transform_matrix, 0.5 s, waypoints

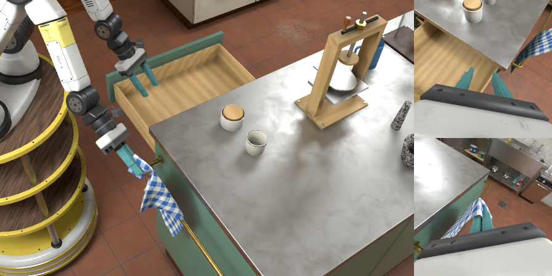R 635 -226 983, 73 -39 -56, -12 -88 45, 2. L 559 160 937, 54 -13 -83, -36 -93 -9, 50. Camera 933 -1034 2163, -8 64 -77, 98 19 6
right matrix: 0.675 -0.118 0.729 0.635 0.265 -0.883 -0.388 -0.226 0.689 0.455 -0.564 0.983; gripper: 0.002
left matrix: 0.760 -0.359 0.541 0.559 -0.347 -0.929 -0.129 0.160 0.549 -0.089 -0.831 0.937; gripper: 0.050

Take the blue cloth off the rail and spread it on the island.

right matrix: 0.640 0.030 0.768 0.667 0.440 -0.833 -0.335 -0.218 0.629 0.552 -0.547 1.089; gripper: 0.000
left matrix: 0.449 -0.513 0.732 0.570 -0.317 -0.857 -0.406 0.016 0.835 -0.050 -0.547 0.872
